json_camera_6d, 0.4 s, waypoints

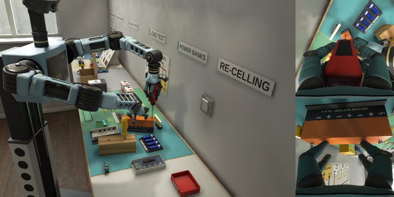R -54 91 1345, 7 34 94, -99 -8 11, 70, tips 18 -43 131, 19 43 131, -19 43 131, -19 -43 131. L 29 -21 1285, -2 90 44, -56 35 -75, 35, tips 19 25 130, 19 -26 131, -19 -24 130, -19 24 130. Base. Camera 762, 3 -91 -42
{"right": {"position": [-0.054, 0.091, 1.345], "rotation": [-0.110, 0.936, -0.334, -0.991, -0.079, 0.106], "gripper": 0.070, "thumb": [0.018, -0.043, 0.131], "index": [0.019, 0.043, 0.131], "middle": [-0.019, 0.043, 0.131], "ring": [-0.019, -0.043, 0.131]}, "left": {"position": [0.029, -0.021, 1.285], "rotation": [0.826, 0.264, -0.499, -0.564, 0.353, -0.747], "gripper": 0.035, "thumb": [0.019, 0.025, 0.130], "index": [0.019, -0.026, 0.131], "middle": [-0.019, -0.024, 0.130], "ring": [-0.019, 0.024, 0.130]}, "base": [0.000, 0.000, 0.000]}

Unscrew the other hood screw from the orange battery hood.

{"right": {"position": [-0.055, 0.101, 1.349], "rotation": [-0.108, 0.934, -0.340, -0.992, -0.078, 0.102], "gripper": 0.071, "thumb": [0.020, -0.042, 0.132], "index": [0.019, 0.046, 0.132], "middle": [-0.019, 0.043, 0.131], "ring": [-0.019, -0.043, 0.131]}, "left": {"position": [0.031, -0.016, 1.288], "rotation": [0.826, 0.268, -0.496, -0.564, 0.353, -0.747], "gripper": 0.020, "thumb": [0.018, -0.005, 0.117], "index": [0.022, 0.021, 0.100], "middle": [-0.016, 0.022, 0.101], "ring": [-0.016, -0.021, 0.101]}, "base": [0.000, 0.000, 0.000]}
